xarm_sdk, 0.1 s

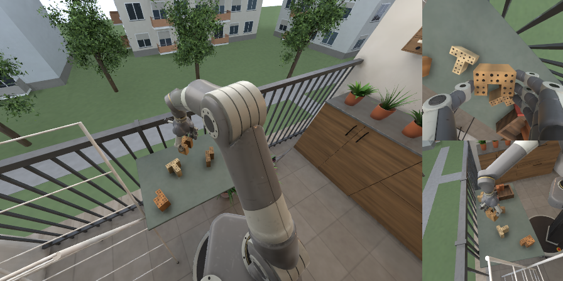R 508 394 180, 0 0 -100, 97 -26 0, 77, tips 0 -48 177, 30 52 179, 0 53 178, -30 58 178. Base. Camera 17 169 806, 64 10 -76, 16 -99 0
arm.set_servo_cartesian([507.7, 394.3, 180.4, 179.8, -0.3, 75.0])
arm.set_gripper_position(431)
arm.move_thumb(0.0, -47.8, 176.9)
arm.move_index(30.3, 52.1, 178.6)
arm.move_middle(0.0, 52.6, 178.2)
arm.move_ring(-30.3, 58.4, 178.3)
base.move(0.0, 0.0, 0.0)

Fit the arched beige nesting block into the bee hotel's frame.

arm.set_servo_cartesian([526.3, 340.7, 181.2, 180.1, 0.3, 84.0])
arm.set_gripper_position(348)
arm.move_thumb(0.0, -28.2, 173.8)
arm.move_index(30.3, 38.2, 177.5)
arm.move_middle(0.0, 38.5, 177.1)
arm.move_ring(-30.3, 58.1, 178.3)
base.move(-0.1, 0.0, 0.0)
